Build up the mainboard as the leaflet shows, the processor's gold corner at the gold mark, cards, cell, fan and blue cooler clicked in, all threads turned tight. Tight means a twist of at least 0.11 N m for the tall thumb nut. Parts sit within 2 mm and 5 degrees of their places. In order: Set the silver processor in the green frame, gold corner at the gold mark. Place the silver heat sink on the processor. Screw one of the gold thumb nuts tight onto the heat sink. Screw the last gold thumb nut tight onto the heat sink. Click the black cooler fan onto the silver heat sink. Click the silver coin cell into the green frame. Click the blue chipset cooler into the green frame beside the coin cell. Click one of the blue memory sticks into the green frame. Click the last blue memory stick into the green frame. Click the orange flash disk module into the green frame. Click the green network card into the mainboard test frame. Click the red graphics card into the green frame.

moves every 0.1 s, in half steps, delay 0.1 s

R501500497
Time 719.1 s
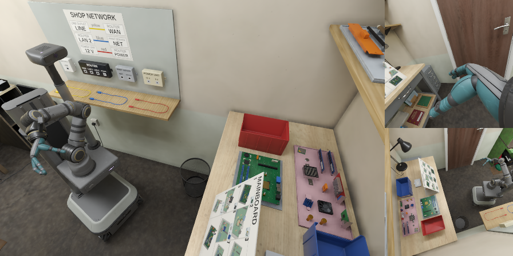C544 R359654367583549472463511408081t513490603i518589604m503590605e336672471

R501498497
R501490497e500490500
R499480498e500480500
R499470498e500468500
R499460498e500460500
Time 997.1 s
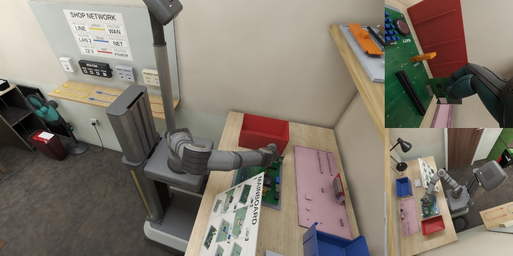C544 R596692398554584505524478595000t512535603i520542605m505543605e501625344

R501528498t508538472i493478487
R503532497
R503536497
R504540499
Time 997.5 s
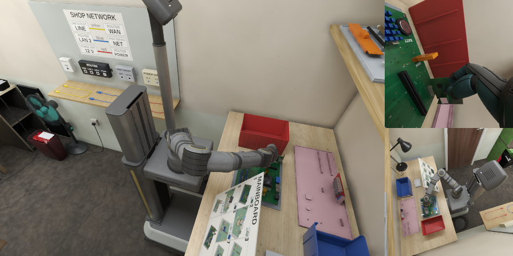C544 R596693398555583505524478595000t510536603i520542606m505543605e501625344

R504540499
hold
R506502500500500500500
R506502500
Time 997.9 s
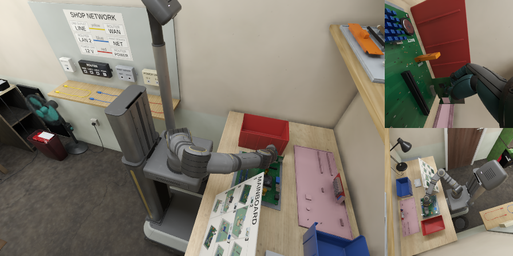C544 R596694398556583505525478594000t508538602i520544606m505545605e501627343

hold
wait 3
R502504501
R502502500
hold
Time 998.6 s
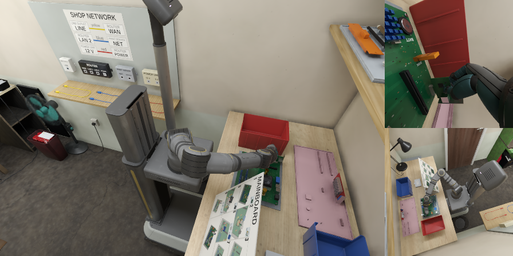C544 R596693398556583505525478594000t510538602i520544606m505545606e500626343

R502500500
R502496500
R502494501
R502494501
R502492501t508536474
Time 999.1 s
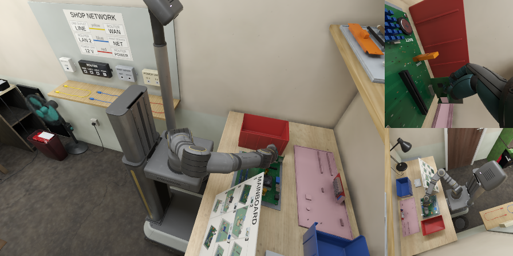C544 R596693398556583505525478594000t510538602i521544606m505545606e500626343

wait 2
R502498500
R502500500500500502500t505529482i494482491m498483489
Rt502511496i498494498m499494497
R502500500t500499500i500501500m500501500
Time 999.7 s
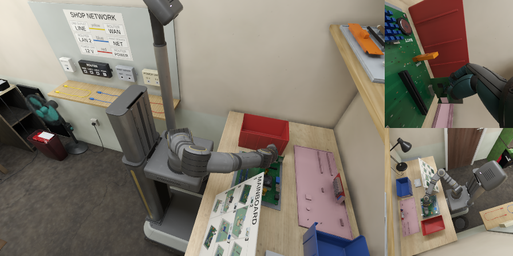C544 R596693398555583505525478594000t510537602i521544606m506544606e500626343

Rt500499500i500501500
Rt500499500i500501500m500501500
Rt500498500i499502500m500502500
Rt501494500i500507499m500506499
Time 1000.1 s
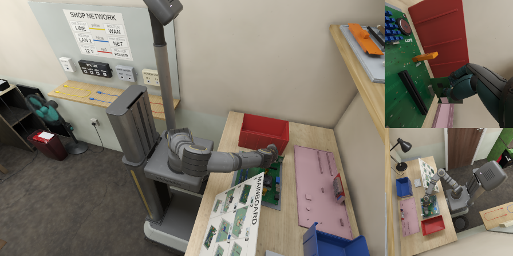C544 R596693398555584505525478594000t510534603i521546606m505547606e500625343

Rt502490501i499508499m500506499
R500500500t502492501i500505499
Rt501497501
R500498500t501500501
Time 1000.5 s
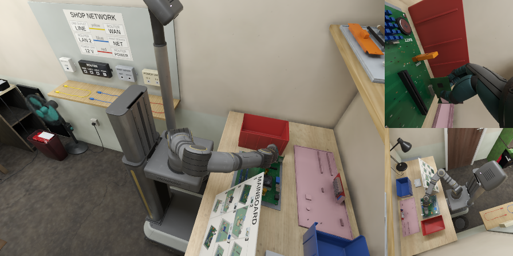C544 R596693398555584505525478594014t512526604i520553605m505553605e500626343

R500490500
R500482500
R500474500
R500472498
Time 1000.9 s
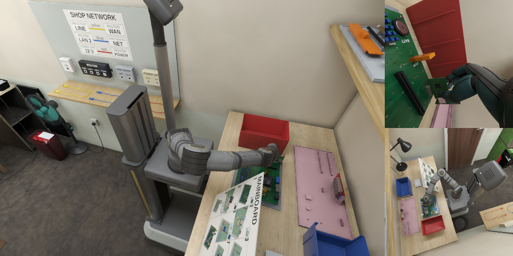C544 R596691398555584505525478594014t512526605i520553605m505553605e500625344

R500474498
R500482498
R500490500
hold
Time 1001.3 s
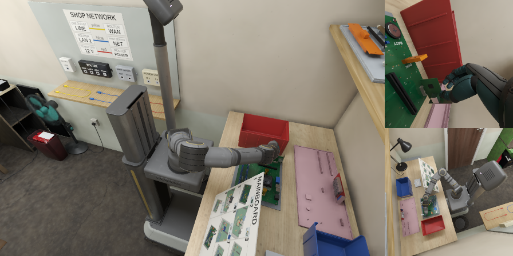C544 R596687398555584505525478594014t512526605i520553605m505553605e498622345

hold
hold
Re504490507
Re505476519
Re508466531
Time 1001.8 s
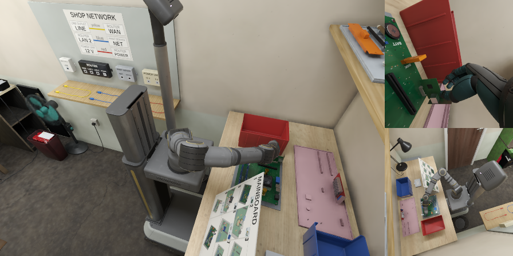C544 R596687398555584505525478594014t512526605i520553605m505553605e498621346

Re509462537
Re510460541
Re514460546
Re515460552
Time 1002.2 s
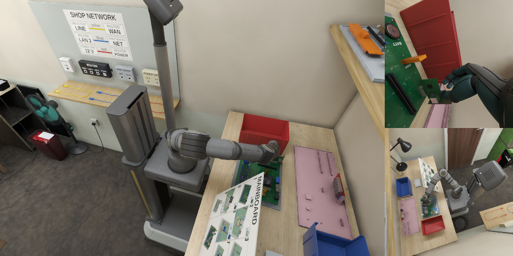C544 R596687398555584505525478594014t512526605i520553605m505553605e500615352

Re516460558
Re518462564
Re518466565
R502498500
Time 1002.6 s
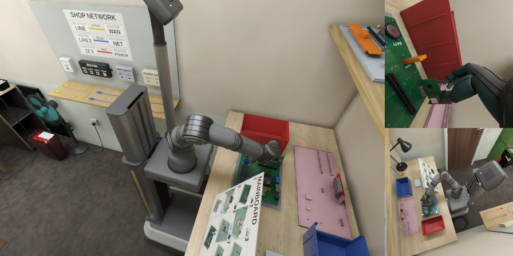C544 R596687398555584505525478594014t512526605i520553605m505553605e503607362

hold
hold
hold
hold
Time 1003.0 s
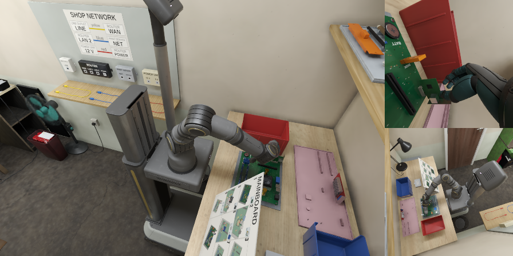C544 R596686398555584505525478594014t512526605i520553605m505553605e504605368

R509492494502514500500t500495500i500504500m500504500
R517484487504530499500t500493500i500507500m500507500e489488513
R528474481506542500500
R537466474508544500500
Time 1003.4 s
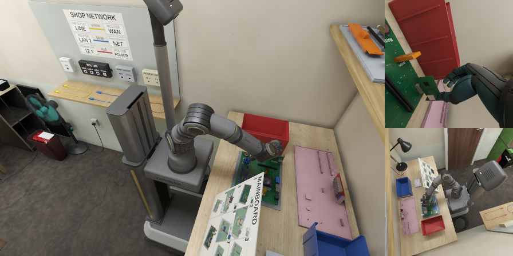C544 R598685396555583500536476590024t512522605i520557605m505558605e503604368

R551460465511544501500
R561456456513542501500
R570458450513542503500
R575460446514542505500
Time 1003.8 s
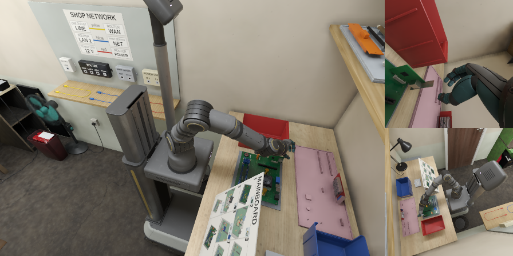C544 R608678389553584491559471575028t512520605i520559605m505560605e503602371

R579466445514542507500
R581472443515540509500
R583478442516540508500
R583482442516540506500
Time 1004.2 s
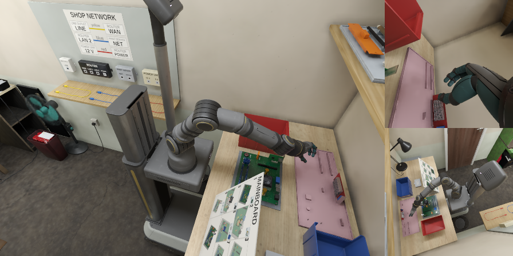C544 R622672379545588486578469554028t512520605i520559605m505560605e510604373

R582490440516542506500
R582496440517542504500
R580504441517540504500
R577512444517540504500
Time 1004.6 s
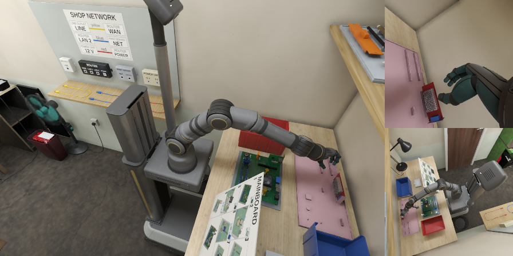C544 R637670368538592485590467528028t512520605i520559605m505560605e522610380

R566522453516540508500
R556532461517538510500
R540540471519538510500
R528546479519538510500
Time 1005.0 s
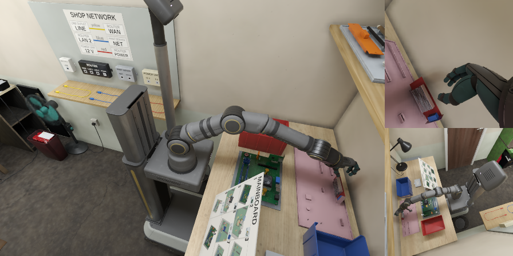C544 R649675360529595488596471501028t512520605i520559605m505560605e536622387

R516544488517540510500
R509540494515538509500
R504532499512528505500
R500526498
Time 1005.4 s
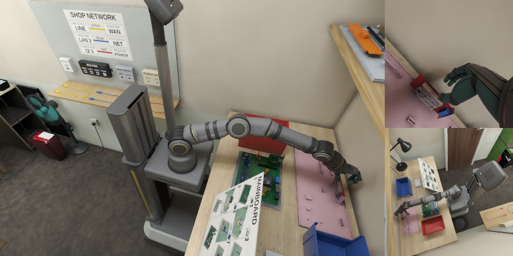C544 R652683358521598492594478475028t512520605i520559605m505560605e543634391

R498514499502504501500
hold
R500500498
hold
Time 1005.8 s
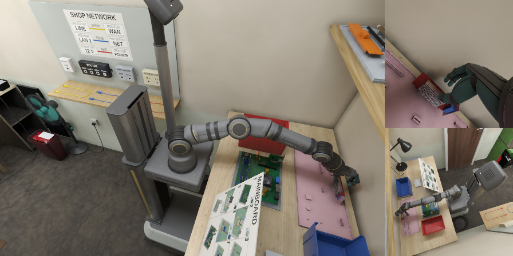C544 R652685358520598494593479471028t512520605i520559605m505560605e544636392

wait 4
R500498498
hold
hold
hold
R498512499
R498524499
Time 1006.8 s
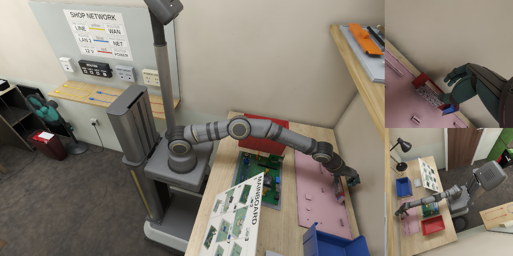C544 R652685358520598493593479471028t512520605i520559605m505560605e544636392

R500532498
R500532500
R500528498
R498526499
